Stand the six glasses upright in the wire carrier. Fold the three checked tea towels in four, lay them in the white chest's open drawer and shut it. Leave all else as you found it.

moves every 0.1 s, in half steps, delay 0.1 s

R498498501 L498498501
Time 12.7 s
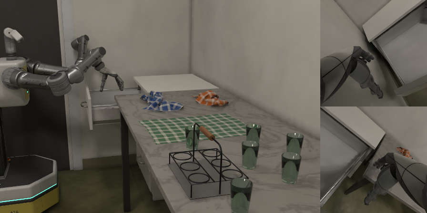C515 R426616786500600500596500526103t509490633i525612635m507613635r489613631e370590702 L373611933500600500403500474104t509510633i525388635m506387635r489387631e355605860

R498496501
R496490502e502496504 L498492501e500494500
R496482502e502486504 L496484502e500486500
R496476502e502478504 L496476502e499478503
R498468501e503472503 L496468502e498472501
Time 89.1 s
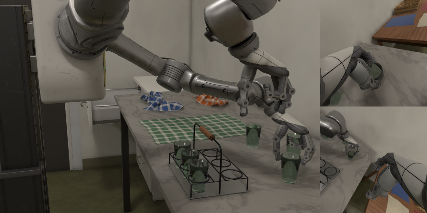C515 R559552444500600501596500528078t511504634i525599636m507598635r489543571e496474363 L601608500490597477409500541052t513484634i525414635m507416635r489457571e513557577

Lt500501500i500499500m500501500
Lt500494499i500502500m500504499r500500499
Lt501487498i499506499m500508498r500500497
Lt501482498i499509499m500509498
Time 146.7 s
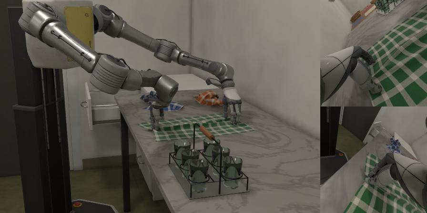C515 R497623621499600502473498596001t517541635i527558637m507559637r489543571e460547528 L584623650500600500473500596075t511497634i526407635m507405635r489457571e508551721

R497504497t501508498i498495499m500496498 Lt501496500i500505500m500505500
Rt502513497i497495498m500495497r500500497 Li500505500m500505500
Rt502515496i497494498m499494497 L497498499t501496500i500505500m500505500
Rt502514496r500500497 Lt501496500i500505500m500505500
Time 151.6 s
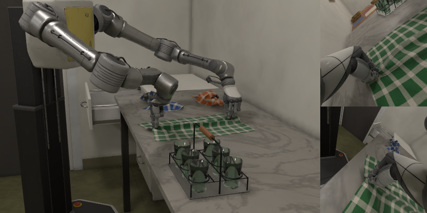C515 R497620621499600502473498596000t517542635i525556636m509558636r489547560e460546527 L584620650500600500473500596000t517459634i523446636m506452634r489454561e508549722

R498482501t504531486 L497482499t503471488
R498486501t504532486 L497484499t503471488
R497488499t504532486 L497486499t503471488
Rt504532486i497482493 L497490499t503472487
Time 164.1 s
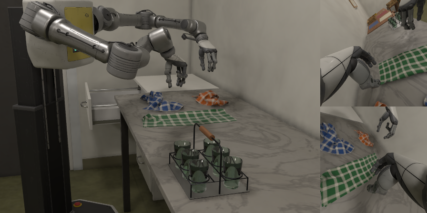C515 R519577637497600497576504565044t514521634i525581635m507581635r489543571e471537539 L561569698503600493454507588051t513483634i526415635m507415635r489456571e478511773

R536480471501532497500t499496500i500504500m500504500 L486454502508494503500t499503500i500497500m500497500
R532482473501530497500t500499500i501500500m500501500 L488458503505494502500t500501500i500499500m500499500
R525484478501524497500t499497500i500503500m500503500 L488466503503496503500t500503500i500497500m500497500
R521486482501518497500t499495500i500505500m500505500 L490472502503496503500
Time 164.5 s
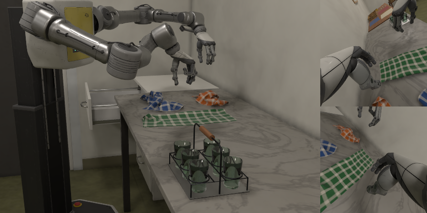C515 R526573632498600499588502547049t513518634i526583635m507583635r489543571e471538539 L559561698501600498450502587055t513485634i526413635m507413635r489456571e476504774

R511492491501510497500 L494482501503498501500
hold
hold
R497498499500500500500
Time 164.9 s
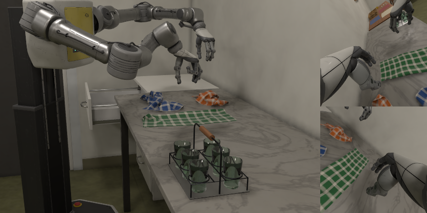C515 R531571629500600500593500537059t512513634i526588635m507589635r489543571e471538539 L558556699500600500448500586060t512487634i526411635m507411635r489456571e476502774

R496500500t500501500i500499500m500499500
R498512512500502500500
R500532526t500502500e508512527
R503552542500504500500
R504564555500506500500t501509499i500496500m500496499r500500498
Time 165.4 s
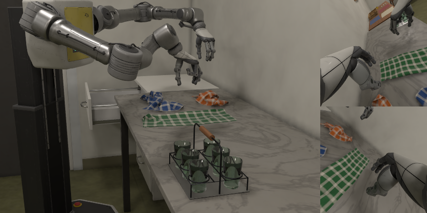C515 R531575632500600500593500536057t513514634i526588635m507588635r489543571e472539541 L558556699500600500448500586060t512487634i526411635m507411635r489456571e476502774

R504572559500506500500t500502500i500498500m500497500r499500500
R505572561499506498500t501503500i500495500m500495500r500500501
R504574559499508498500t500502500i500495500m500496500r500500501
R504572559501508497500t500507499i500496499m500498499r500500499
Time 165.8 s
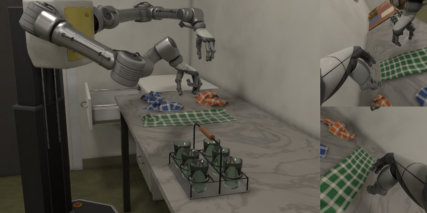C515 R533590644499600500595501532050t513518634i526585636m507584635r489543571e473548554 L558556699500600500448500586060t512487634i526411635m507411635r489456571e476501774

R502576556501506497500t500499500i500499500m500499500r500500499e496534565
R502580549499504498500t500501500i500498500m500497500
R503578538t500505500i500497500
R502574525502502499500t500499500i500499500m500500501r500500501
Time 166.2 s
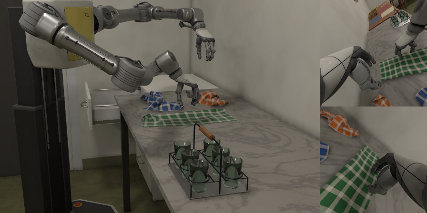C515 R534606656499600499596501528044t514521634i526581635m507581635r489543571e471555568 L558556699500600500448500586060t512487634i526411635m507411635r489456571e476501774

R500562515t500501500i500499500m500499500
R498550510m500499500
R498528505
R498510501
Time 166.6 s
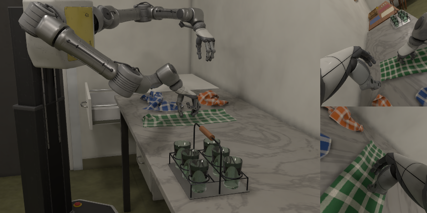C515 R534620660499600499596501527040t514523634i526579635m507579635r489543572e468561575 L558556699500600500448500586060t512487634i526411635m507411635r489456571e476502774

hold
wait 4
R497496499
hold
hold
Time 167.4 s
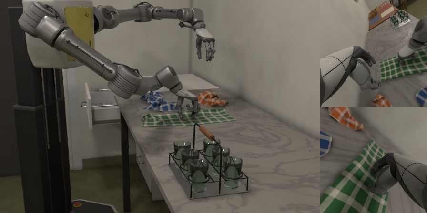C515 R535621661500600500596501527039t514523634i526579635m507579635r489543572e467562575 L558556699500600500448500586060t512487634i526411635m507411635r489456571e476502774

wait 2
R499500498
R497504499
R497506499
R497506499
R497504499
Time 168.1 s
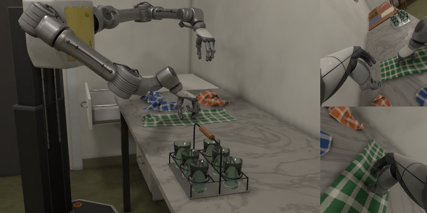C515 R535622661500600500596501527039t514523634i526579635m507579635r489543572e467563575 L558556699500600500448500586060t512487634i526411635m507411635r489456571e476502774

R497506497
hold
hold
hold
